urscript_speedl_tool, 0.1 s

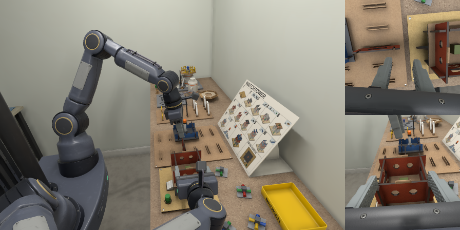R 29 476 481, -9 26 96, 100 0 10, 82. L 8 461 676, 19 98 -3, -8 -2 -100, 33. Base. Camera 627, -3 49 87, 100 7 0

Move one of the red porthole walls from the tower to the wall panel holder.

speedl(in_tool([-0.005, 0.000, 0.001, 0.00, 0.00, 0.00]), a=5) # right
rq_move(65) # right
speedl(in_tool([0.045, 0.272, -0.026, 0.08, -0.28, -0.26]), a=5) # left
rq_move(178) # left
set_base([0.000, 0.000, 0.00])
